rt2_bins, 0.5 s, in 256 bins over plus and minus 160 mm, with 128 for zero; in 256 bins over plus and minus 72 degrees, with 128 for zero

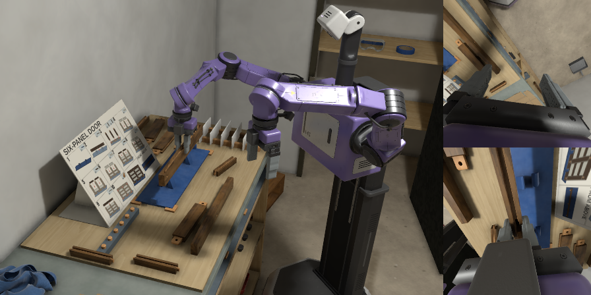R 567 -218 1007, 0 0 -100, 73 -69 0, 22. L 529 255 1192, 0 0 -100, 0 100 0, 94. Base. Camera 1187 1268 1924, -40 -77 -49, -89 45 3

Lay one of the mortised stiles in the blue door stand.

0 133 101 92 128 128 128 224 128 128 128 128 128 128 0 128 128 128
